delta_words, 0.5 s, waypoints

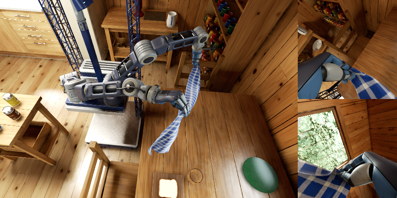R 147 463 291, 70 49 -51, 52 -85 -10, 0, tips 14 33 103, 18 41 105, 3 37 105, -11 38 102. L 337 686 798, 1 91 -42, -28 -40 -87, 0, tips 12 -38 105, 19 -43 106, 4 -38 104, -10 -38 102. Camera 1116, 2 81 59, 100 -2 0

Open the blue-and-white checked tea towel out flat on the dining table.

R right 52 down 89 near 6 tipnear 6 ccw 2 tipleft 4t505535477i495473484m503488492r500500500 L right 67 up 44 away 34 tipaway 19 cw 1 tipright 12t508457471i495528483m501512493r500500500
